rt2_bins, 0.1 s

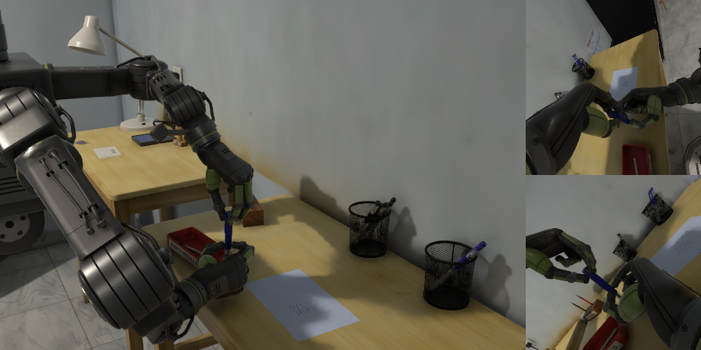R 374 -195 79, 49 86 10, 86 -50 6, 4, tips 20 33 106, 18 58 108, 7 45 63, -10 43 56, -22 41 51. L 371 -201 142, -3 1 -100, -53 85 3, 4, tips 15 -38 123, 24 -57 125, 5 -57 124, -10 -41 57, -21 -41 52. Base. Camera -32 -1092 564, 45 83 -33, 88 -48 -2

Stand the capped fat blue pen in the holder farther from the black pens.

0 124 121 130 128 128 128 185 127 123 128 128 134 128 128 127 131 128 127 130 128 128 129 128 128 128 128 128 128 255 128 128 128 128 128 128 128 128 128 128 128 128 128 128 128 128 128 128
